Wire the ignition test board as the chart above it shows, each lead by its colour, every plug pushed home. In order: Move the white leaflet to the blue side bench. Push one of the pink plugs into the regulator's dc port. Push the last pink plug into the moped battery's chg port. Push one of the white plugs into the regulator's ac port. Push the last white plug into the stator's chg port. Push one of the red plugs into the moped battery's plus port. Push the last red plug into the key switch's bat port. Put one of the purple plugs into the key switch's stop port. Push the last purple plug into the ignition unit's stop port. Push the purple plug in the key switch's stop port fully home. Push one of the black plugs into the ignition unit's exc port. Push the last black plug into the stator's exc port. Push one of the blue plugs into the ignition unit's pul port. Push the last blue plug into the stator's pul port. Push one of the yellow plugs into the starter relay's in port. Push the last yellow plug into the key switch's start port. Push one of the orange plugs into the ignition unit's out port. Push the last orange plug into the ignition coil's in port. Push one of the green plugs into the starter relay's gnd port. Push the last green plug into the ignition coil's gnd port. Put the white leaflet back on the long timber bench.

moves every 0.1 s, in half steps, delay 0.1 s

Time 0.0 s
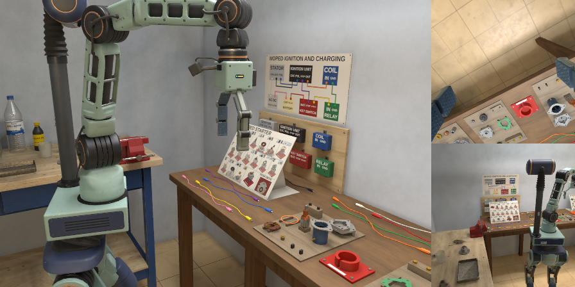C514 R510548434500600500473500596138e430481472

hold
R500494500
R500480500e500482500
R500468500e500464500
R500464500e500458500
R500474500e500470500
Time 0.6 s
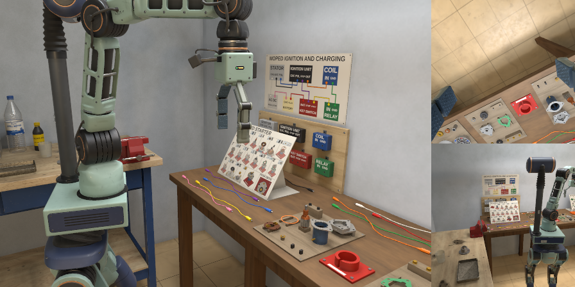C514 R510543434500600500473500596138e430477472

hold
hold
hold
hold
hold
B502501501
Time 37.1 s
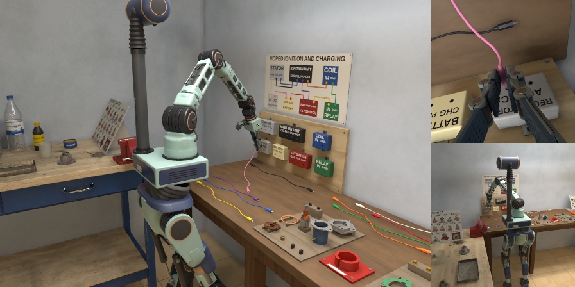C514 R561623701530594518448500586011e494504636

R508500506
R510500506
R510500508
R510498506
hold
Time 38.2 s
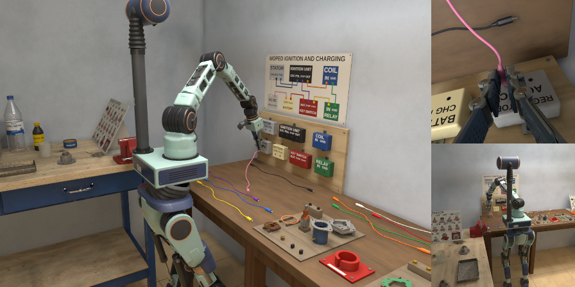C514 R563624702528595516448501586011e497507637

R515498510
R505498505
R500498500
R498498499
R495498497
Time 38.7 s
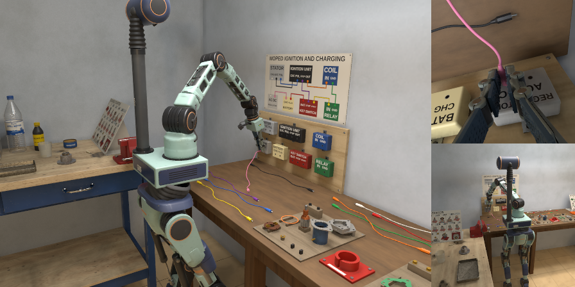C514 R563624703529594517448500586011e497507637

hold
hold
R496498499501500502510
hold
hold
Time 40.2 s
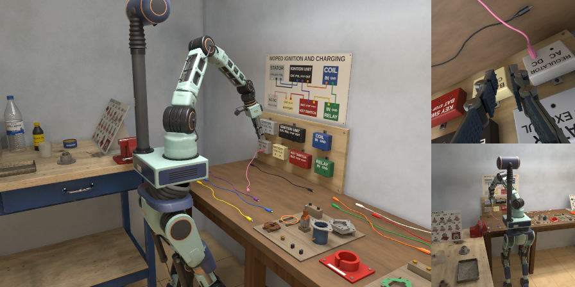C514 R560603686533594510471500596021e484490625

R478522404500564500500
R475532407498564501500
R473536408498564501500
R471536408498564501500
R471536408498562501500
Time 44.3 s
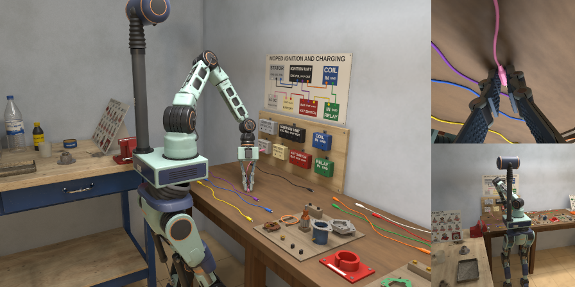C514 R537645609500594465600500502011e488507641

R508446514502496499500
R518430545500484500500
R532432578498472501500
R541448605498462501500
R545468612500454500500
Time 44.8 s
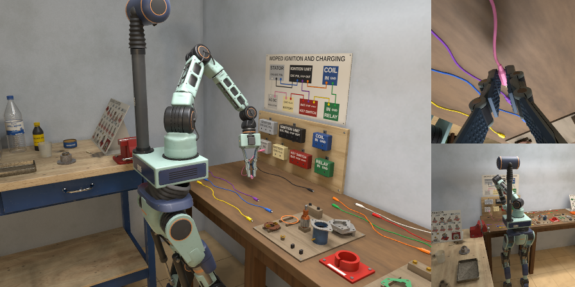C514 R542630621505594466599500516011e480500637

R548480613500446500500
R543484604500440500500
R535488584502436499500
R528490565502434499500
R523492554502434499500
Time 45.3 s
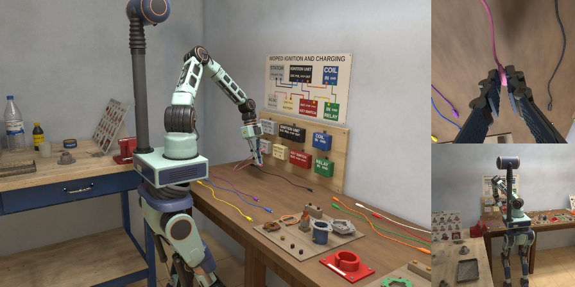C514 R553626646520594472580501560011e478502639

R520492549502436499500
R518492545502436499500
R518492545500436500500
R519494547500436500500
R519494547501436502500
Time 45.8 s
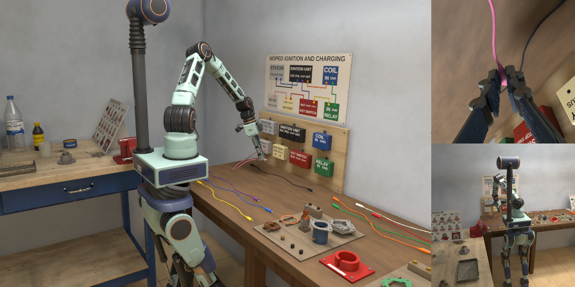C514 R559624660533594491525501597011e481497634

R517492547501436502500
R517492547502436501500
R517494545502438501500
R515492541500442500500
R511494532500456500500
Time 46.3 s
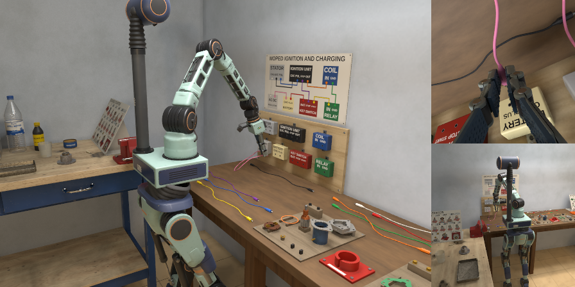C514 R564622673532594511467500594011e493494626

R507496525500468500500
R505500511501482502500
R501500504
hold
hold
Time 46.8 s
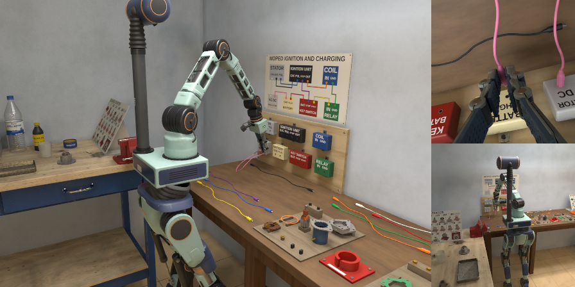C514 R565621677528594517448500585011e501494621

hold
hold
R499500498
R499502498
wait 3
R513508503
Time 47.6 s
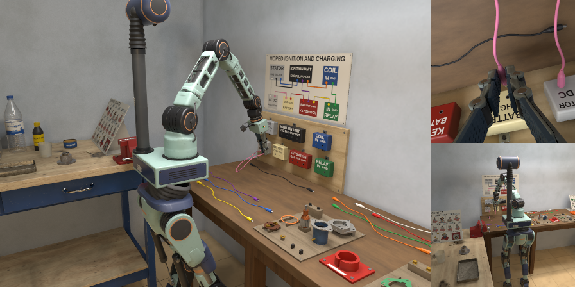C514 R565621677528594517448500586011e500494621

R529514507
R534516511
R531510514
R524506512
R517502510
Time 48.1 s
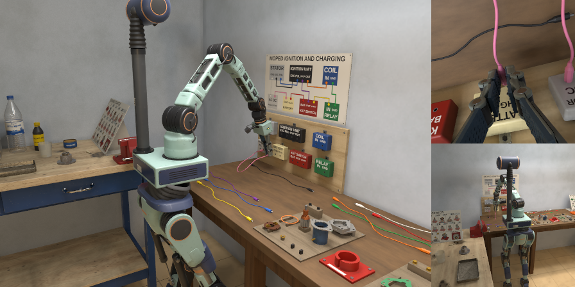C514 R571624679528595517448500586011e505498623

R512500507
R512498507
R510500506
R510500506
R510500506
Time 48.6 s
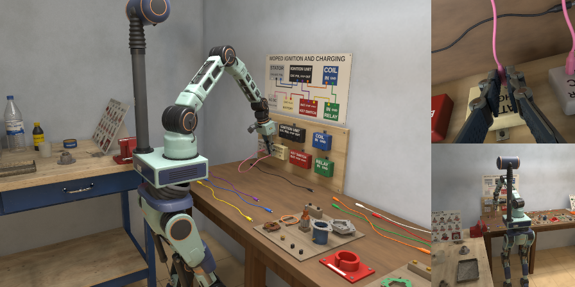C514 R575624681528595517448500586011e507500624

R507500504501500498500
hold
hold
R510500506
R515500508
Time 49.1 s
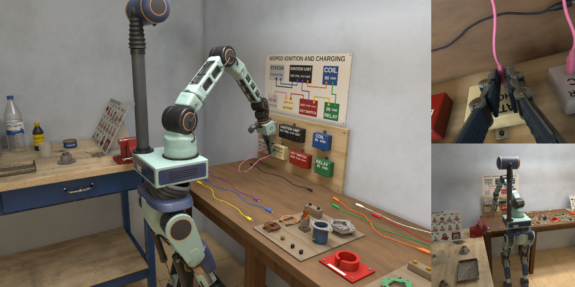C514 R575624681528594517448500586011e508500624

R520500511
R522500513
R522500513
hold
R513498509
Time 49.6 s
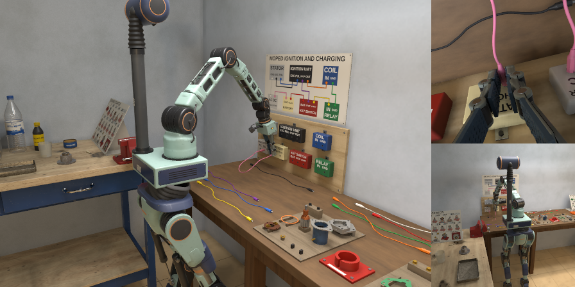C514 R576624682527595516448500585011e509502624

R507498504
R505498503
R502498501
hold
hold
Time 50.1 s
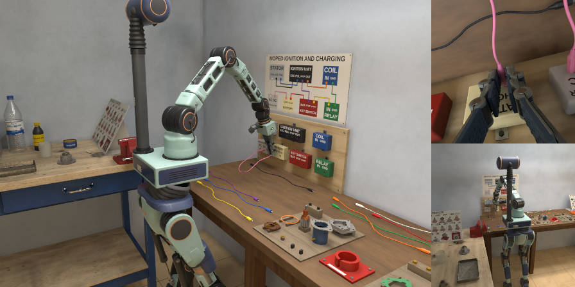C514 R576624682528594517448500586011e508501624

R507498504505500495500
R510500508508500490500
R517500510506500490500
R523498515
R525498514
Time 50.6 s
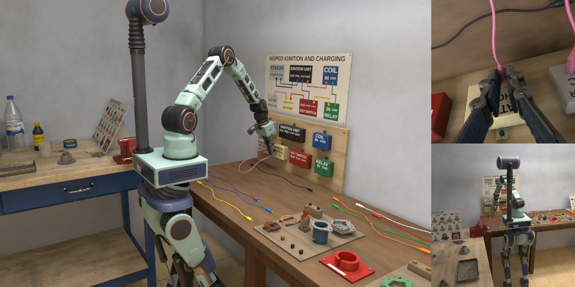C514 R575625681532593519448500586011e507500625

R523498515
R515498510503500497500
R510496506502500499500
R507496504501500502500
R505496503499500502500
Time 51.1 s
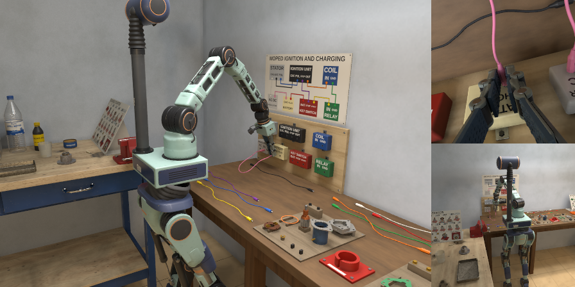C514 R576625682530594518448500586011e508501624

hold
hold
R510496506496500507500
R512492507490500515500
R520494511493500512500
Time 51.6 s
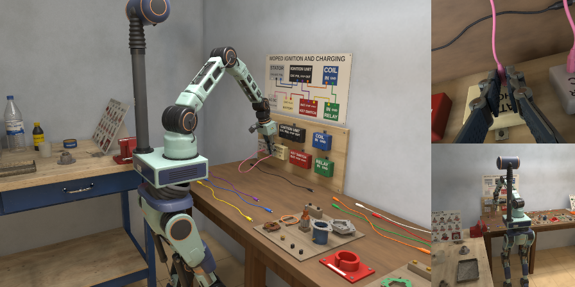C514 R576624682527595516448500585011e510502624

R525498514
hold
hold
R507500504506500490500
R500500500508500485500
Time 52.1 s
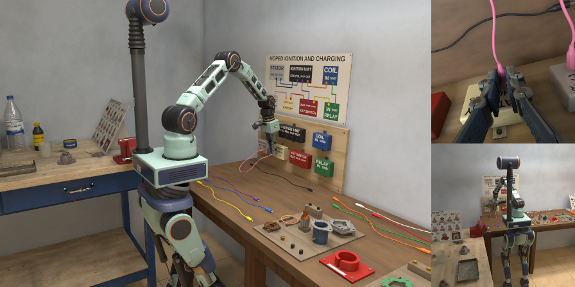C514 R577624682518598511448500586011e513506624

R495500497510500485500
R495500497507500488500
R495500497503500495500
hold
R497498497500500500500
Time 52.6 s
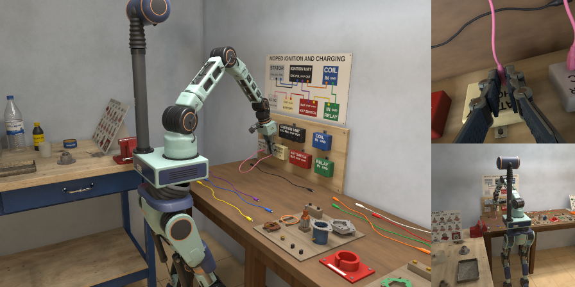C514 R576624682529594517448500586011e508501624

hold
hold
R495498497500500500510
hold
hold
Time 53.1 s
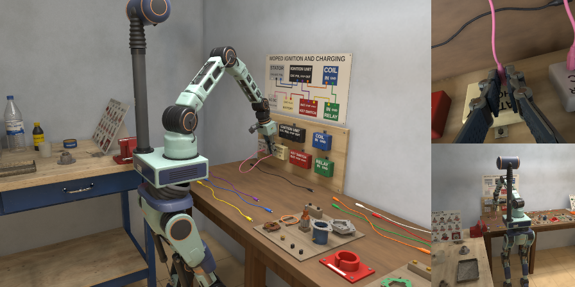C514 R576624682529594518448500586012e508501624

R500500500
R499498498
R493474489499498502500
R489450476499494502500
R503440443495480505500
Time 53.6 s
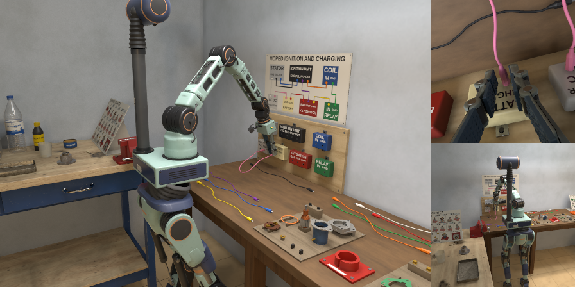C514 R575622681528594517448500585021e507499622

R524446413490462509500
R546460396488452509500
R556476393486448510500
R560482392484448509500
R562482392483448507500
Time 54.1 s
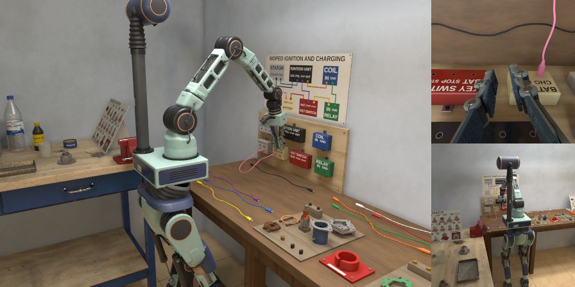C514 R583609659517597517422503563021e515491601

R560484394485448504500
R560484394485448504500
R559484391482448503500
R557484391483448498500
R555482392482446497500
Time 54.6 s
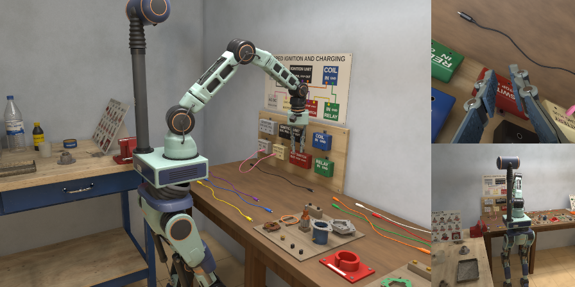C514 R597605633507599509403505523021e526495587

R555484392482448497500
R559490391484450494500
R560500394486452494500
R567518403488456493500
R573538412490464492500
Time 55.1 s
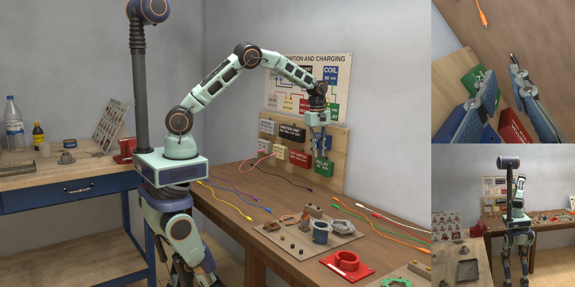C514 R615601600509600497405508469021e531499575

R577560419490470492500
R576570429492476494500
R574574436494480493500
R571572441496482493500
R556556456496486495500
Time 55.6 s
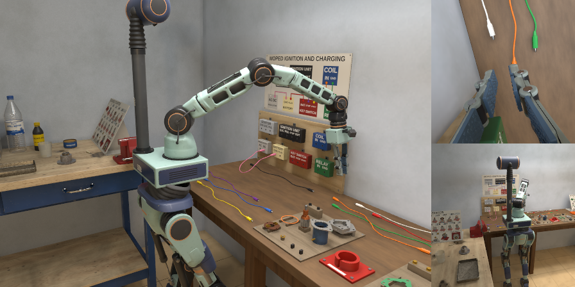C514 R635617579515599493418509444021e543516567

R539540469498490494500
R521520484499494496500
R507506496
hold
hold
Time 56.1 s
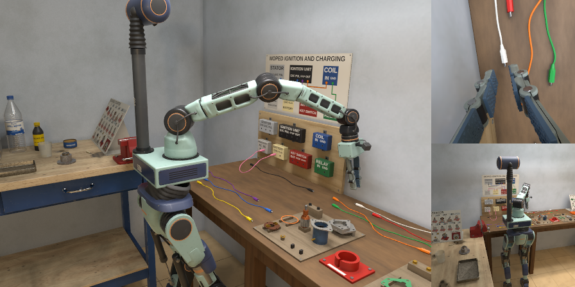C514 R644626571518598493423510437021e549528564

hold
hold
hold
R501498502
hold
hold
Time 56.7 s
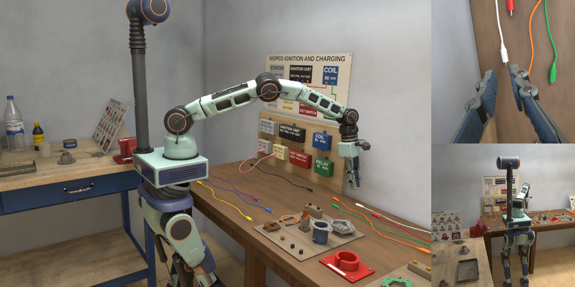C514 R644626571519598493423510437021e549528565

hold
R505514495500502500500
R509530489500504500500
R515546486500506500500
R518550483499508498500
R514552484499508498500
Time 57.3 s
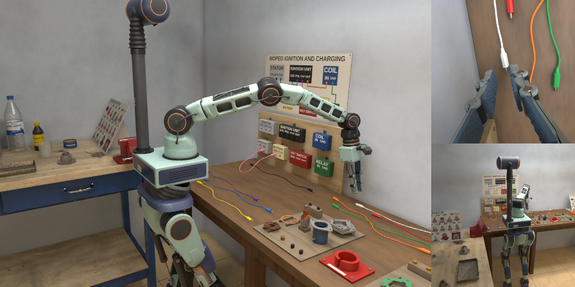C514 R646631570518598493421510439021e551533565

R509550489
R505540495500502500500
R504530499
R502518499
R500512500
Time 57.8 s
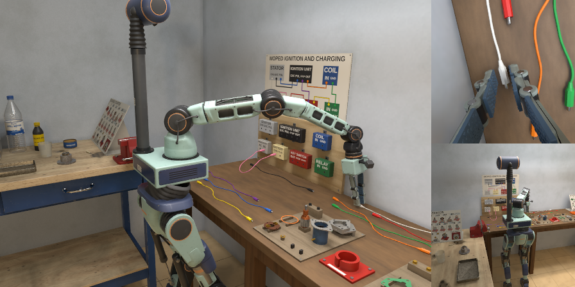C514 R648643567518598492419510443021e553544565

R498506501
hold
hold
R498504501500500500479
hold
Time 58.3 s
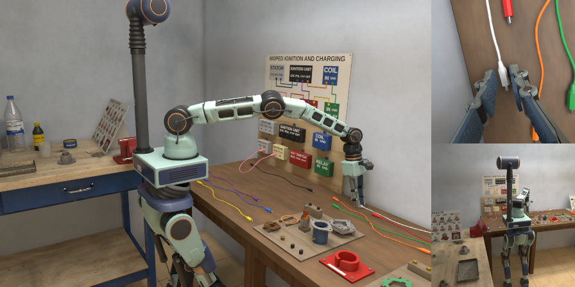C514 R648644567519598492419511443021e554544565

hold
hold
hold
hold
hold
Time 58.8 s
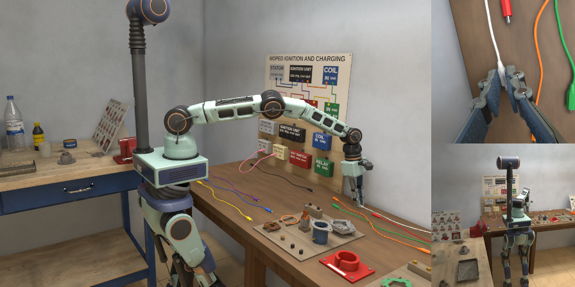C514 R648644567519598491419510443011e554544565

hold
R492484502
R478468504501500502500
R449464504497500503500
R421478507496500507500
R408492511496500507500
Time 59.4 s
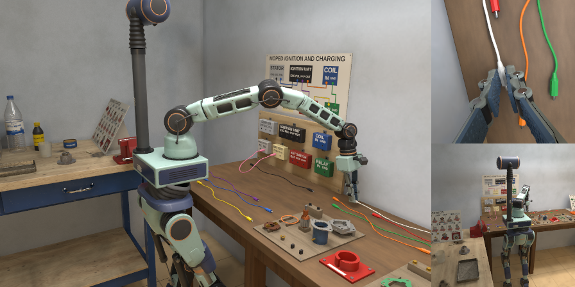C514 R640639568518598490419509442011e551534565

R405500509496500507500
R409506510496500509500
R416506511496500509500
R432506508496500507500
R452506507
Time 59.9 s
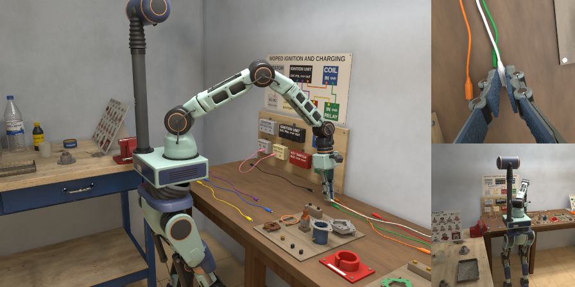C514 R616640571512598487419502442011e543515567

R474516503
R494526500
R500524500501500502500
R501516502501500502515
R500508500500500500500
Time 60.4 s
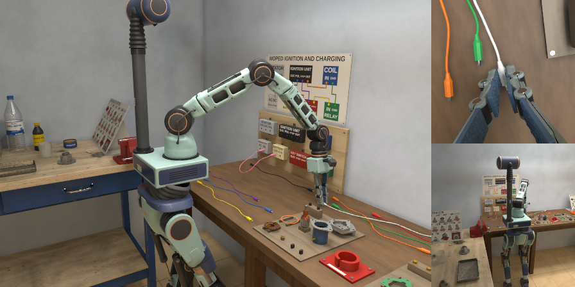C514 R612644571510599486418500442011e542514568

hold
hold
R499498498500500500497
R499480498505500503500
R501460498511500509500
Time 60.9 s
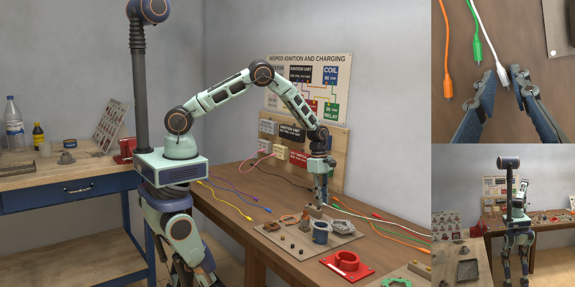C514 R612644571510599486418500442023e543515568

R503452495523500516500
R505458495534500524500
R506464492539500529500
R505470495538500527500
R503478495531500521500
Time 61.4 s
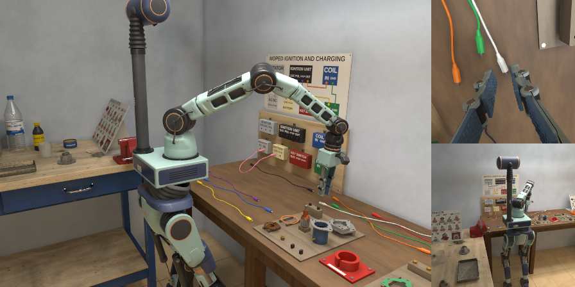C514 R613633570491599512419500442023e543519552

R501486498521500515500
R502494499512500507500
R500500500505502503500
hold
hold
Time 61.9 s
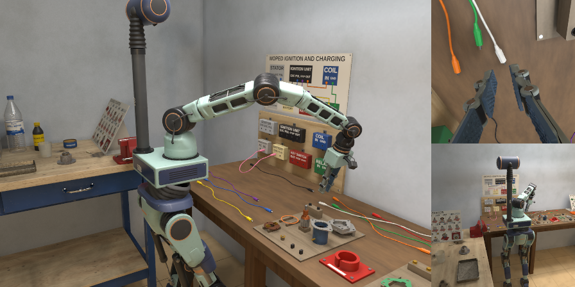C514 R613630569482595526418500442023e545528546

hold
hold
R500514500501492502497
R500532500502484501500
R502548501503482503500
R502554501503482503500
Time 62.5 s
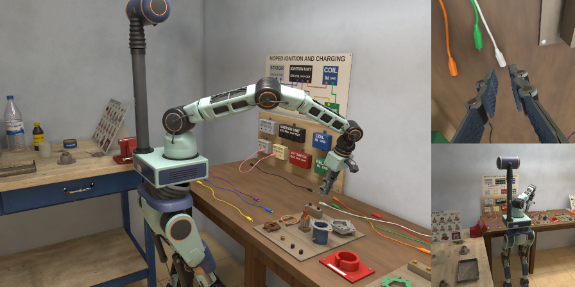C514 R613634569480595525423500436020e546532546

R501550502502488501500
R500538500500494500500
R499524498
R500518500
R500512500
